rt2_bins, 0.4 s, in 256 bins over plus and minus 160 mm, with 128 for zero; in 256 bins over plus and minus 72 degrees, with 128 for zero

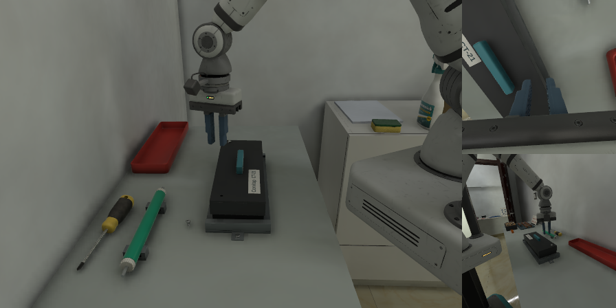R 367 411 116, -1 0 -100, 72 69 0, 20. Base. Camera -323 661 422, 84 -35 -43, -39 -92 -2

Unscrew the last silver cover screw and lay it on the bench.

0 162 98 128 127 128 45 209 128 128 128
